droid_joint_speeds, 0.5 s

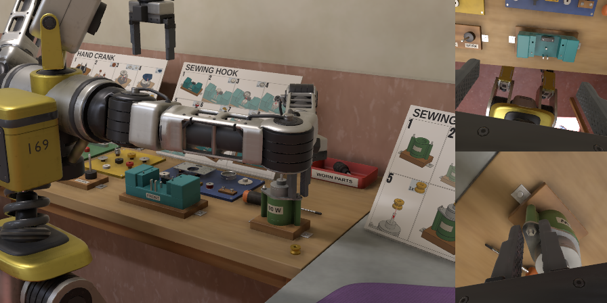R joints 80 76 -79 111 -92 93 148, 389 -358 99, 0 0 -100, -92 39 0, 19. L joints 142 21 -103 92 -42 96 -112, 346 52 367, 0 0 -100, 0 -100 0, 110. Torso joints 374. Base. Camera -667 -1100 608, 71 64 -31, 67 -74 0

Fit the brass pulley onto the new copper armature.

[0.05, 0.01, 0.05, 0.01, 0.05, 0.08, 0.00, 0.87, 0.00, 0.00, 0.00, 0.00, 0.00, 0.00, 0.00, 0.00, 0.000, 0.000, 0.000, 0.000]
